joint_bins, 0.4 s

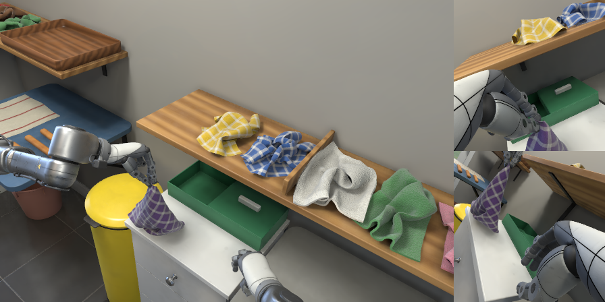R joints 48 69 -82 85 2 26 64, 658 -288 853, 23 36 -91, 48 77 42, 26, tips 15 30 134, 26 71 135, 7 72 135, -11 43 71. L joints 45 33 -52 124 12 -86 84, 626 30 990, 24 -31 -92, -97 -7 -23, 0, tips 18 -45 135, 26 -56 136, 5 -51 135, -11 -46 60. Torso joints 725. Base. Camera 211 -571 1637, 62 51 -60, 67 -74 7

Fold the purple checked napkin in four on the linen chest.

128 128 128 128 128 128 128 63 128 128 128 128 128 128 128 128 128 128 128 128 161 113 122 129 129 87 125 0 128 128 128 128 128 128 128 128 128 128 128 128 128 128 128 128
